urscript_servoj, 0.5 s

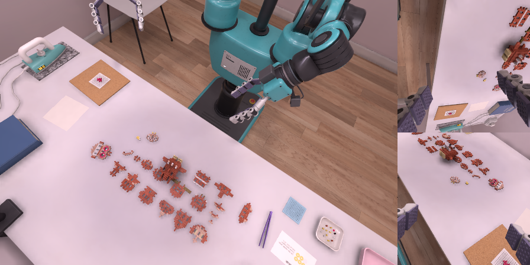R joints 44 15 138 53 91 91, 464 -315 229, 55 59 -60, 72 -70 -3, 116. L joints 12 2 137 32 75 98, 449 133 190, 35 -45 -82, 88 45 13, 92. Torso joints 78. Camera 784 190 651, -38 -19 -91, -58 81 7
servoj([0.7742, 0.2614, 2.4120, 0.9283, 1.5894, 1.5868]) # right
rq_move(0) # right
servoj([0.2100, 0.0314, 2.3873, 0.5595, 1.3171, 1.7160]) # left
rq_move(53) # left
set_torso([0.078])

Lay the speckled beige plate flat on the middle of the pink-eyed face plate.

servoj([0.7747, 0.2617, 2.4124, 0.9290, 1.5904, 1.5864]) # right
servoj([-0.0216, 0.1592, 2.3570, 0.3448, 1.2918, 1.5867]) # left
rq_move(70) # left
